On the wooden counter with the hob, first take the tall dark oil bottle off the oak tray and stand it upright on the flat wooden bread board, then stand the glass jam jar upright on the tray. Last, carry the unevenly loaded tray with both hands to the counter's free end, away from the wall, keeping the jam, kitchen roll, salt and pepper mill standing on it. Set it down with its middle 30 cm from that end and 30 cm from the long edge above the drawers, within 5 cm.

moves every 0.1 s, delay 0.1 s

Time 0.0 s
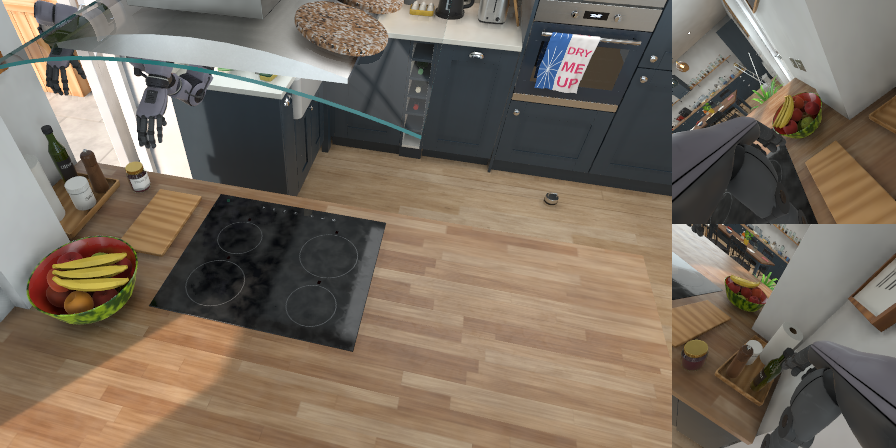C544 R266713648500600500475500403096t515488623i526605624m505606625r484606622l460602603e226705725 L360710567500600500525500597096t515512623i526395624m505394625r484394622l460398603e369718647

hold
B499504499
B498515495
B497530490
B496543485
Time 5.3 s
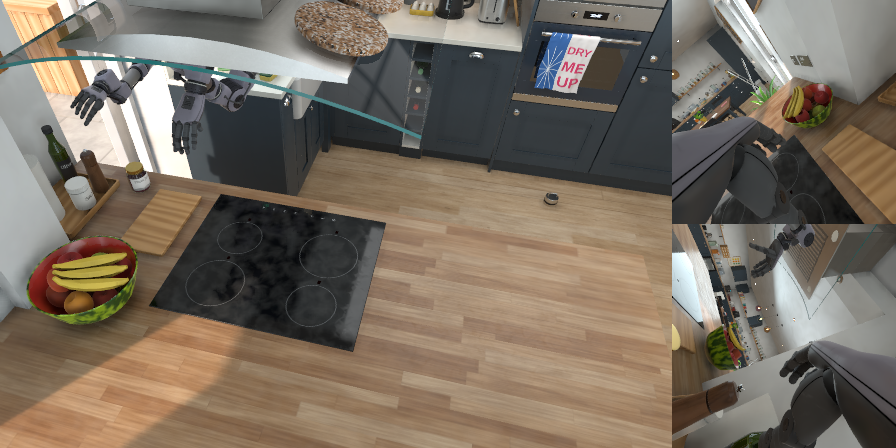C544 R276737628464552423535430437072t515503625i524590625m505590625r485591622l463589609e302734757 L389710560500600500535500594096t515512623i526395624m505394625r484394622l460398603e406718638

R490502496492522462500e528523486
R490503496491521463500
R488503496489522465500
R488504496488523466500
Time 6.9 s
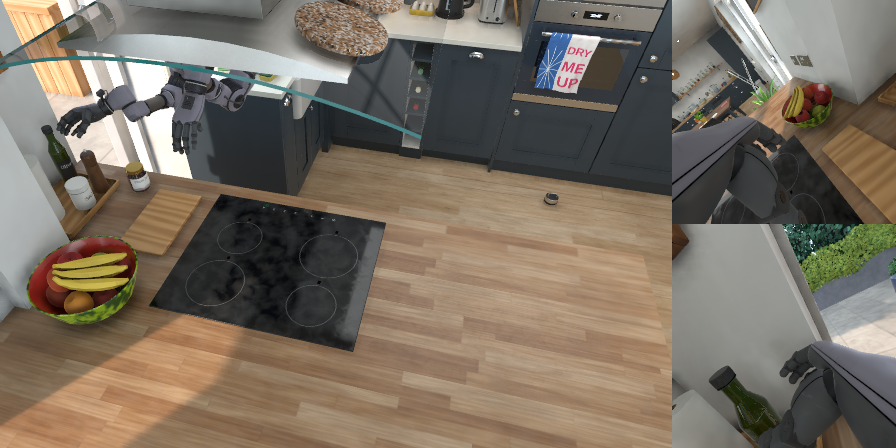C544 R261746623463542417409500541072t515503625i524590625m505590625r485591622l463589609e337754719 L389710560500600500535500594096t515512623i526395624m505394625r484394622l460398603e406718638

R500500500
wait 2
R499503498i500499500m500499500r500499500l500501500
R498506495t500501500
R496511490t500505500i500496500m500498500
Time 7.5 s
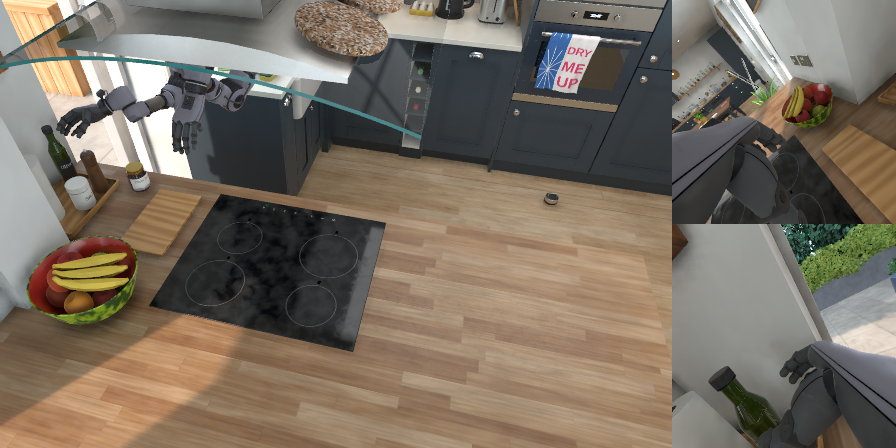C544 R261746623463542417409500541072t515503625i524590625m505590625r485591622l463589609e337754719 L389710560500600500535500594096t515512623i526395624m505394625r484394622l460398603e406718638

R494516487t500501500i500499500m500499500
R492516483501500499500i500501500m500501500
R491516481m500501500
R491513480
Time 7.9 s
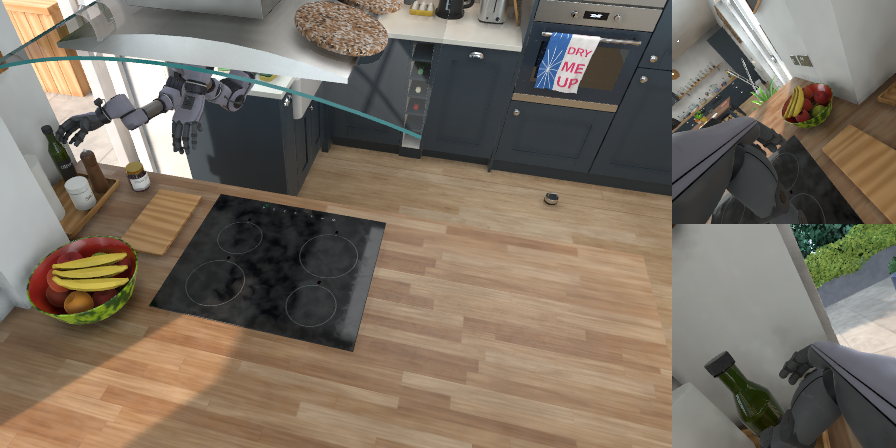C544 R258753617463543417409500541068t515505625i524588625m505589625r485590622l463590609e336753715 L389710560500600500535500594096t515512623i526395624m505394625r484394622l460398603e406718638

R492510481
R492507483
R493504486
R495503490
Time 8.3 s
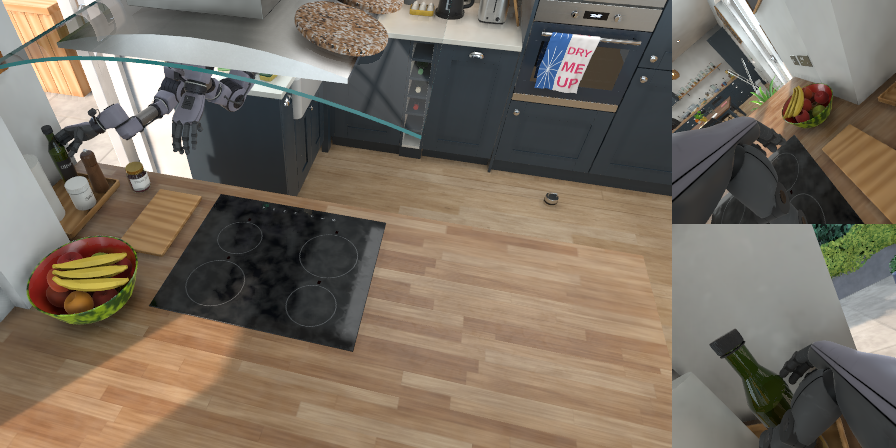C544 R255757608463543418409500541070t515505625i524589625m505589625r485590622l463590609e333751707 L389710560500600500535500594096t515512623i526395624m505394625r484394622l460398603e406718638

R497502494
R499501497
hold
hold
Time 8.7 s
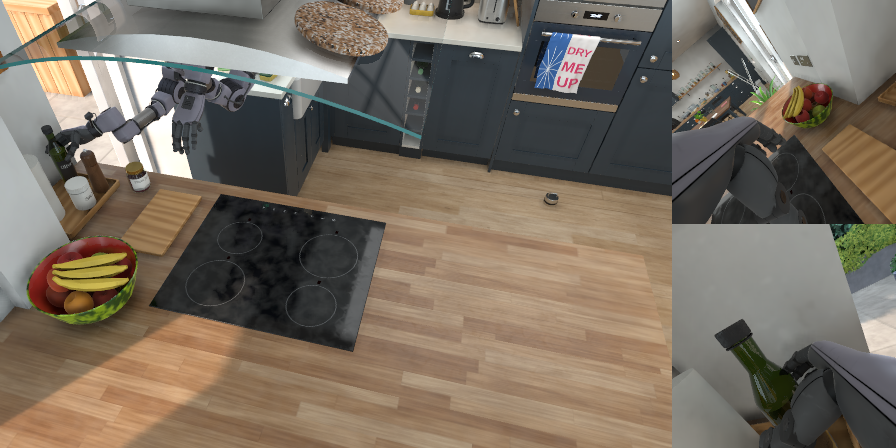C544 R253758605463543418409500541070t515505625i524589625m505589625r485590622l463590609e332750704 L389710560500600500535500594096t515512623i526395624m505394625r484394622l460398603e406718638

Ri500498500m500498500r500498500l501497501
Rt500503500i499495500m500495500r500495500l501494500
Rt500507500i499491500m500492500r501492500l502491500
Rt500510500i499490500m500490500r501490500l502490500
Rt500510500i499489500m500489500r501489500l502491500
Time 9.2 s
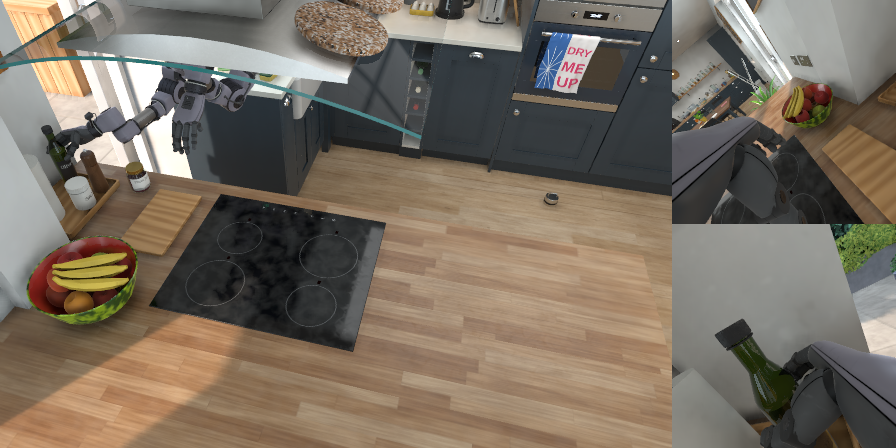C544 R253758605463543418409500541059t515509625i524582625m505583625r486584622l465581609e332750704 L389710560500600500535500594096t515512623i526395624m505394625r484394622l460398603e406718638

Rt500509500i499489500m500489500r501489500l502490500
Rt500503500i500499500m500499500r500499500l501497500
Rt501516498i500495499m500498499r500498499
Rt502528494i499490498m500496498r500497499
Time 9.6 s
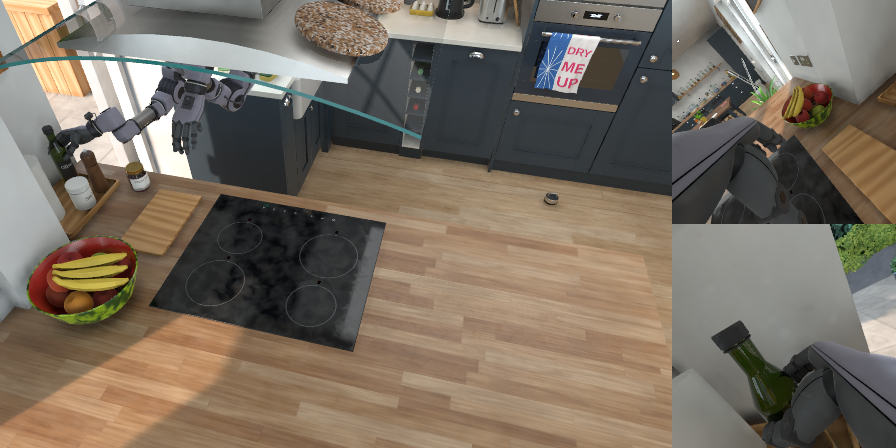C544 R253758605463543418409500541050t515512625i523576626m505578626r487577622l467572610e332750704 L389710560500600500535500594096t515512623i526395624m505394625r484394622l460398603e406718638

Rt502530493i499486497m500492497r500496499
Rt502531492i499482496m500488497
Ri499481496m500487497l501497500
hold
hold
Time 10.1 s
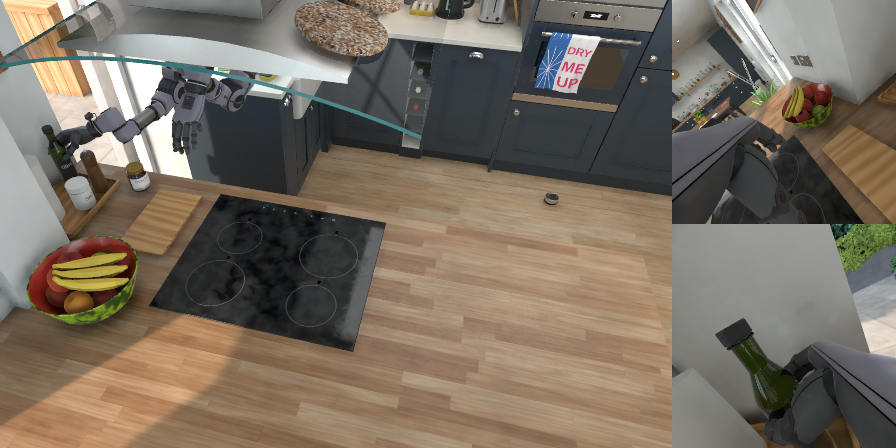C544 R253758605463543418409500541047t515516624i523576625m505578625r486578622l467572610e332750704 L389710560500600500535500594096t515512623i526395624m505394625r484394622l460398603e406718638

hold
R500496500
R501491500
R501481500
R501472499499498501500
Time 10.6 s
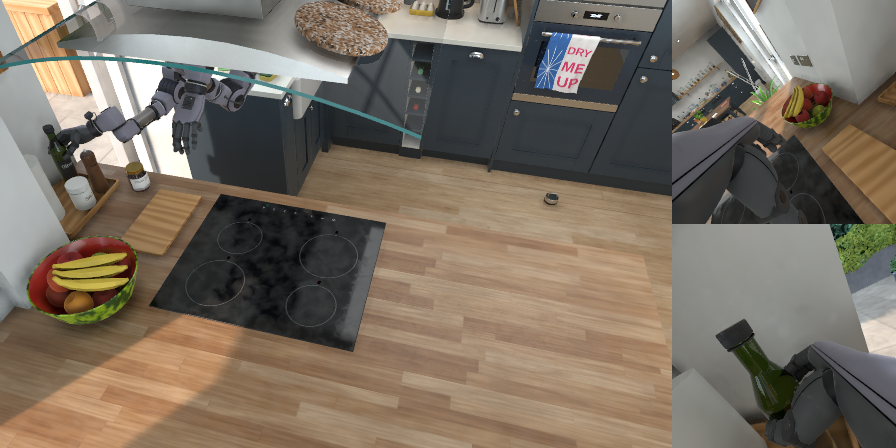C544 R253757605463543418409500541047t513515624i523576625m505578625r486578622l467570610e332750704 L389710560500600500535500594096t515512623i526395624m505394625r484394622l460398603e406718638

R501460499499496501500
R502454500500495500500t506531492i499483496
R502447499500493500500
R503446498500492500500
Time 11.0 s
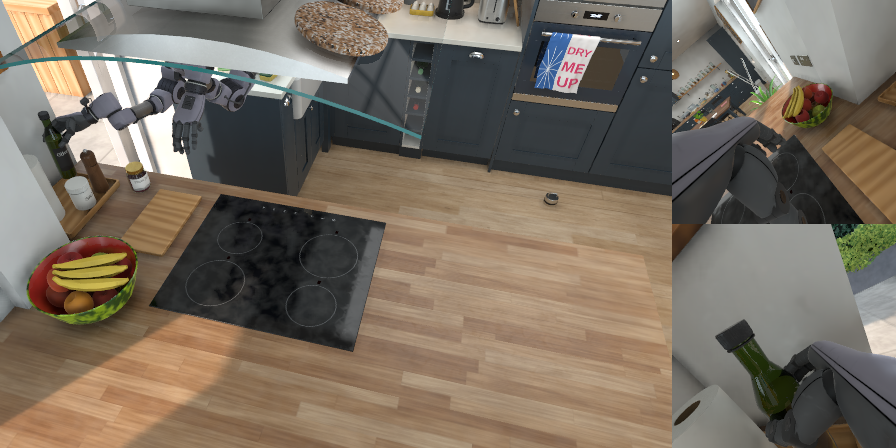C544 R254745605466542416407500537047t513515624i523576625m505578625r486578622l467570610e331749703 L389710560500600500535500594096t515512623i526395624m505394625r484394622l460398603e406718638

R503447499500492501500
R505448498499492501500
R511452495500490500500
R519458492500487500500
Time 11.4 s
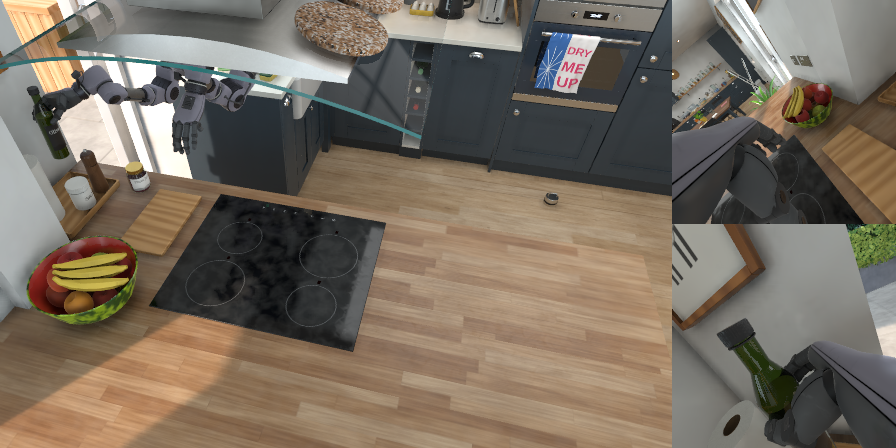C544 R257719604478542412403500525047t515515624i523576625m505578625r486578622l467570610e326746698 L389710560500600500535500594096t515512623i526395624m505394625r484394622l460398603e406718638

R529465487500484500500
R536473483500482500500
R542481478499480500500
R545491474499478500500
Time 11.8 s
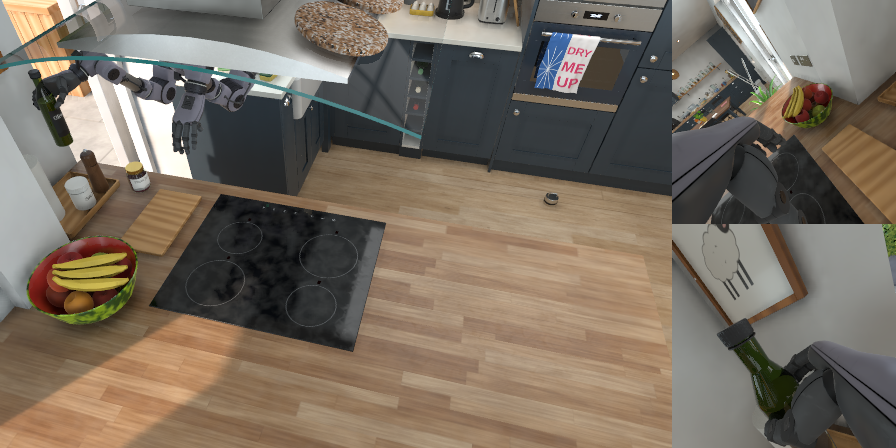C544 R267705600495542410400500505046t515515624i523576625m505578625r486578622l467570610e326743690 L389710560500600500535500594096t515512623i526395624m505394625r484394622l460398603e406718638

R544502471500478500500
R543509467500477500500
R542515466500477500500
R541519465500478499500
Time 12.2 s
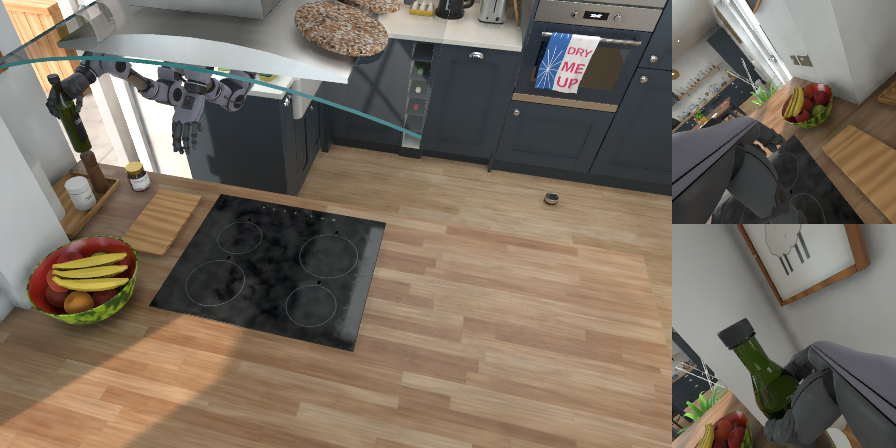C544 R290704586528542414405500469046t515515624i523576625m505578625r486578622l467570610e335742684 L389710560500600500535500594096t515512623i526395624m505394625r484394622l460398603e406718638

R540522465500479499500
R539524467500480500500
R538528468500482500500
R537532468500484499500
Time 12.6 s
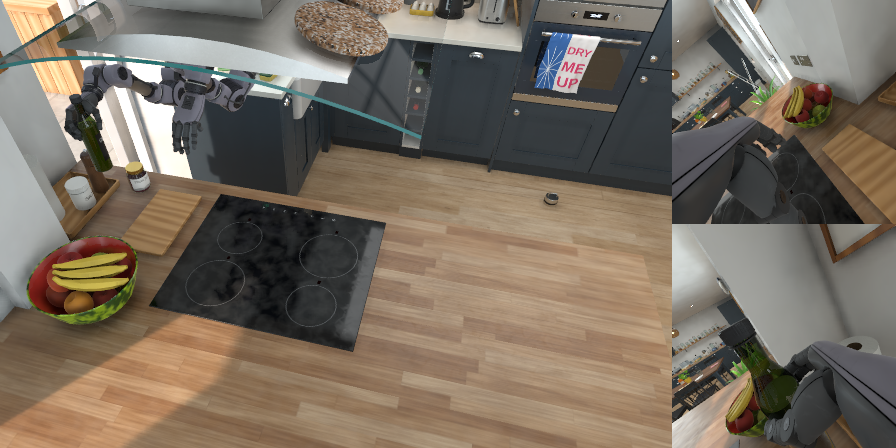C544 R309713572554543427420499440046t515515624i523576625m505578625r486578622l467570610e341740679 L389710560500600500535500594096t515512623i526395624m505394625r484394622l460398603e406718638

R536534469500484499500
R535535470500485499500
R536535469500485499500
R536534470500486500500
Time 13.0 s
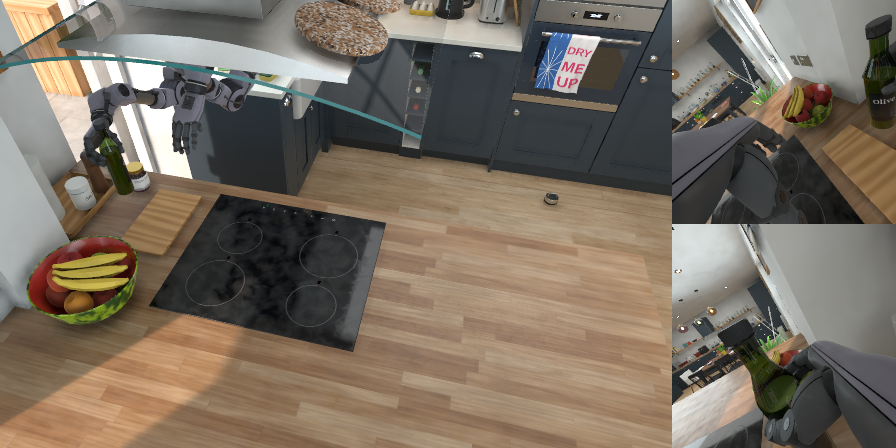C544 R327728559571542443437500422046t515515624i523576625m505578625r486578621l467570610e344737674 L389710560500600500535500594096t515512623i526395624m505394625r484394622l460398603e406718638

R532531473500488500500
R527526477501490500500
R519519483501492500500
R511511490500495500500
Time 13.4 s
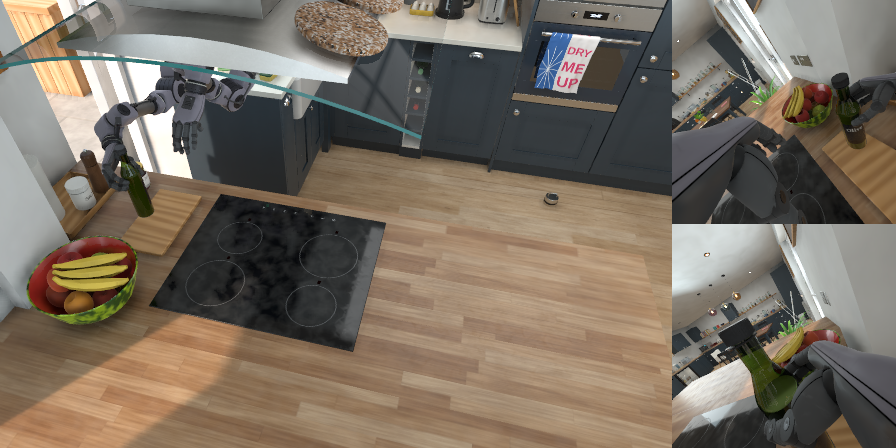C544 R342741548580542458454499411046t515515624i523576625m505578625r486578621l467570610e344729666 L389710560500600500535500594096t515512623i526395624m505394625r484394622l460398603e406718638

R504507495
hold
hold
hold
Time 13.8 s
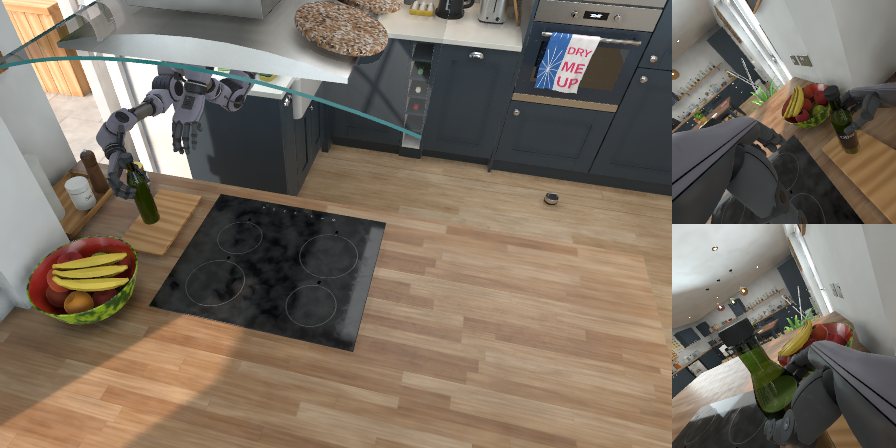C544 R345744546582542462458499409046t515515624i523576625m505578625r486578621l467570610e343726663 L389710560500600500535500594096t515512623i526395624m505394625r484394622l460398603e406718638

R500499500
hold
R500500499
R500503499
R499507499
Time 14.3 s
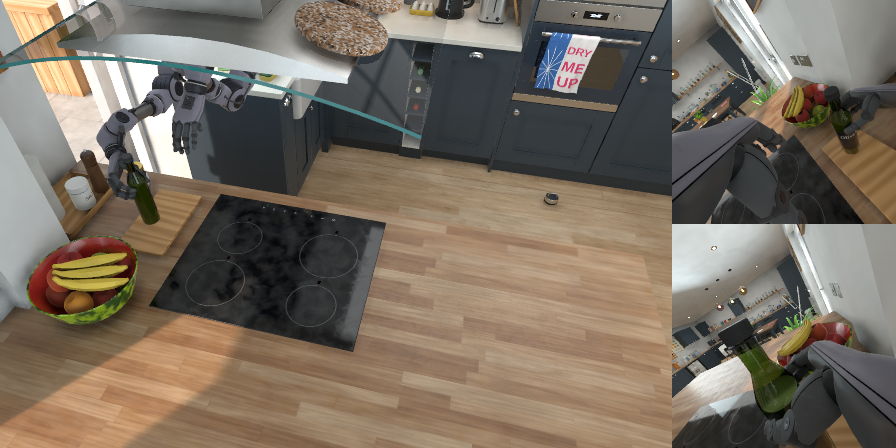C544 R345745545582542462458500409046t515515624i523576625m505578625r486578621l467570610e344726663 L389710560500600500535500594096t515512623i526395624m505394625r484394622l460398603e406718638

R499513499
R499516499
R500518499
R499516499
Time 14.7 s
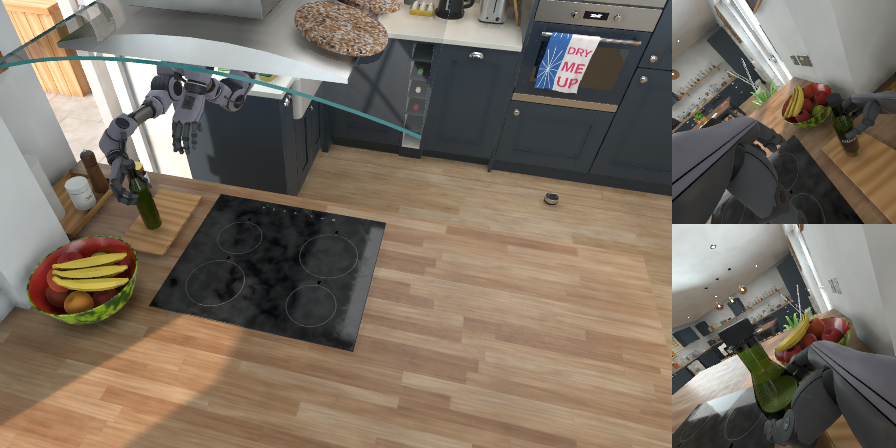C544 R345750545582542462458500409046t515515624i523576625m505578625r486578621l467570610e343726663 L389710560500600500535500594096t515512623i526395624m505394625r484394622l460398603e406718638

R499511500
R499506499
R500504499
R499502500501500500500
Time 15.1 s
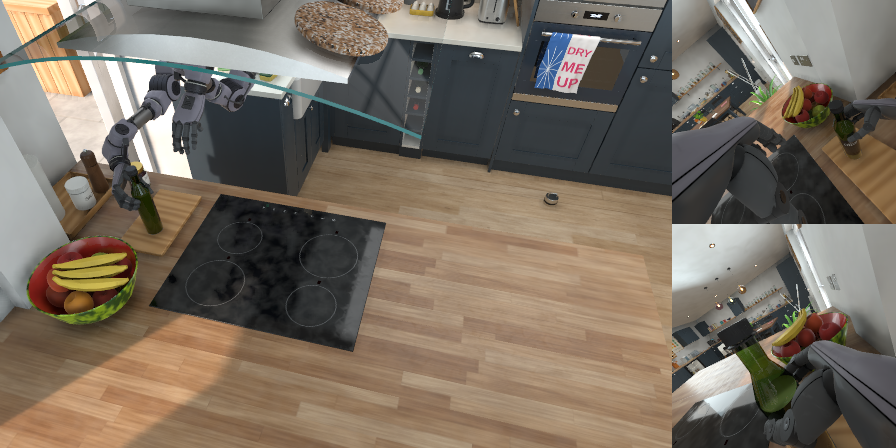C544 R345756545582542461458499409046t515515624i523576625m505578625r486578621l467570610e341725662 L389710560500600500535500594096t515512623i526395624m505394625r484394622l460398603e406718638

hold
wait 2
R500499500500500500500
hold
hold
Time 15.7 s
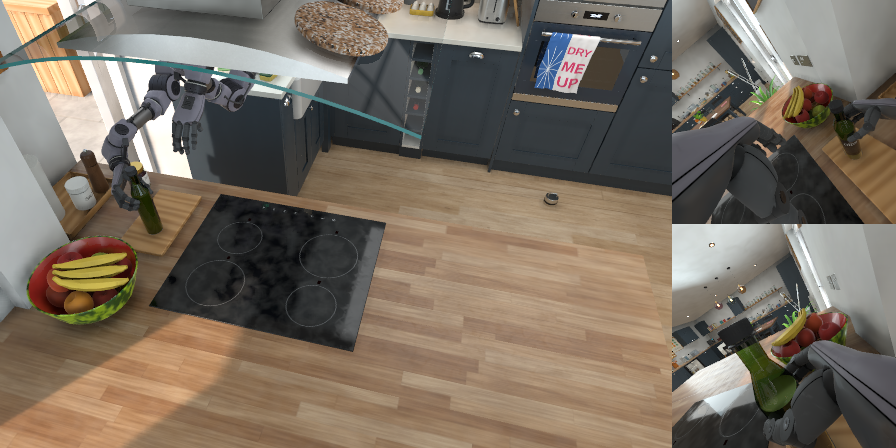C544 R345756545582542462458500409046t516515624i523576625m505578625r486577621l467570610e341724662 L389710560500600500535500594096t515512623i526395624m505394625r484394622l460398603e406718638

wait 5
Rt503529494i499483497r500497500
R500500500t501514498i500492499m500494499r500498500
Rt500500499i500501500m500500501r500500499
Rt500499500m500501500r500501500l500501500
Ri500501500
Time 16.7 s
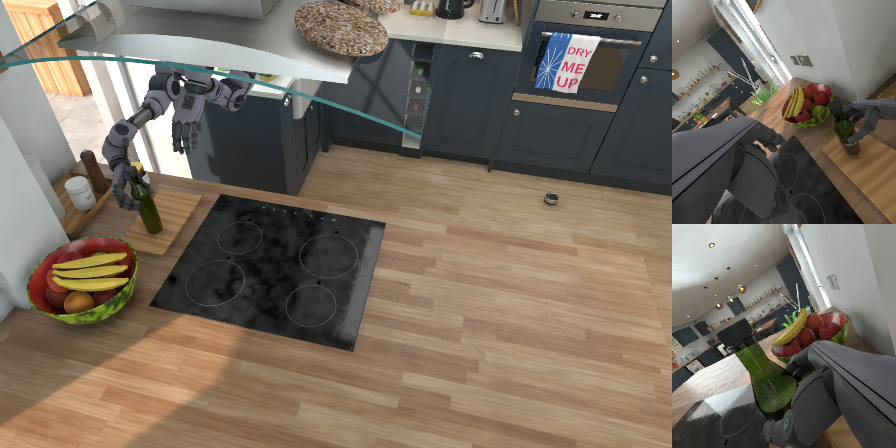C544 R345756545582542462458500409050t515513624i523577626m505579626r486578621l467570610e341724662 L389710560500600500535500594096t515512623i526395624m505394625r484394622l460398603e406718638

Rm500501499r500501500l500502500
Rt501500500i500501500m500502500r500502500l499502500
Rt500496500i501505500m500505500r500505500l499506500
Rt500492500i501510500m500508500r499508500l497512500
